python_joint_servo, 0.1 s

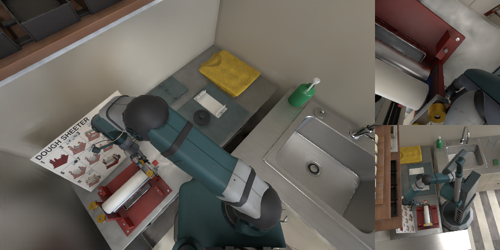R joints -61 54 82 85 30, 335 355 170, -74 -65 -19, 31 -8 -95, 33, tips 15 23 124, 9 99 123, 6 43 74. Torso joints 769. Base. Camera 188 158 866, 44 1 -90, 1 -100 -1
arm.servo_j([-1.062, 0.946, 1.431, 1.487, 0.531])
arm.gripper.move(0.033)
arm.move_thumb(0.015, 0.023, 0.124)
arm.move_index(0.009, 0.099, 0.123)
arm.move_middle(0.006, 0.043, 0.074)
torso.move(0.769)
base.move(0.000, 0.000, 0.000)

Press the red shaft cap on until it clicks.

arm.servo_j([-1.156, 0.803, 1.521, 1.363, 0.624])
arm.gripper.move(0.002)
arm.move_thumb(0.016, 0.023, 0.124)
arm.move_index(0.021, 0.038, 0.113)
arm.move_middle(0.006, 0.042, 0.076)
base.move(0.002, 0.000, 0.004)
